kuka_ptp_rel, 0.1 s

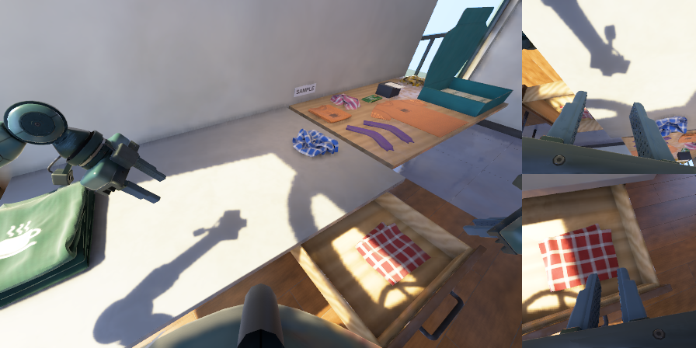R joints 68 108 -87 118 -103 37 -13, 380 -501 941, 57 -1 -82, 41 -87 29, 20. L joints 64 71 -56 115 101 -74 -46, 432 237 1020, 18 -49 -85, 98 10 15, 50. Torso joints 404. Base. Head 0 41. Camera 114 0 1340, 75 0 -66, 0 -100 0

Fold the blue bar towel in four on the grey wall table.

R: PTP_REL {A1 0.01, A2 0.03, A3 0.01, A4 0.06, A5 -0.03, A6 0.01, A7 0.04}
L: PTP_REL {A1 -0.02, A2 0.05, A3 0.01, A4 0.02, A5 0.03, A6 0.03, A7 -0.03}
SET_base({forward -0.1, left 0.0, turn_left 1.15})
